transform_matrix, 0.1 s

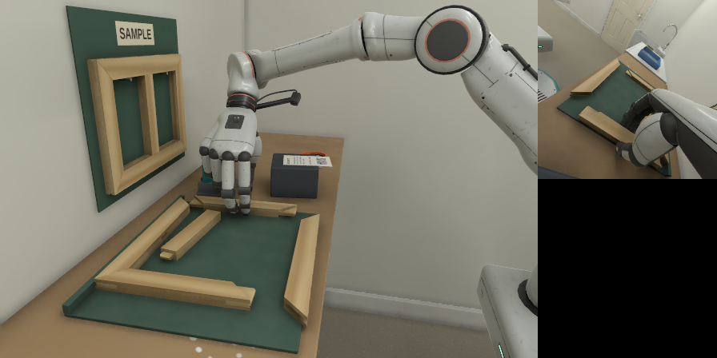R 672 -24 828, -1 2 -100, -12 99 2, 28, tips 22 41 177, 34 91 178, 9 91 178, -14 61 80, -31 60 72. Base. Camera 399 649 1148, 29 -89 -35, -95 -31 2
matrix: -0.992 -0.123 -0.014 0.672 -0.124 0.992 0.022 -0.024 0.011 0.024 -1.000 0.828; gripper: 0.028; thumb: 0.022 0.041 0.177; index: 0.034 0.091 0.178; middle: 0.009 0.091 0.178; ring: -0.014 0.061 0.080; little: -0.031 0.060 0.072
base: 0.000 0.000 0.000

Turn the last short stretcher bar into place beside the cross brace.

matrix: -0.992 -0.124 -0.013 0.677 -0.124 0.992 0.022 -0.019 0.011 0.023 -1.000 0.828; gripper: 0.014; thumb: 0.024 0.064 0.170; index: 0.033 0.080 0.175; middle: 0.009 0.080 0.174; ring: -0.015 0.061 0.080
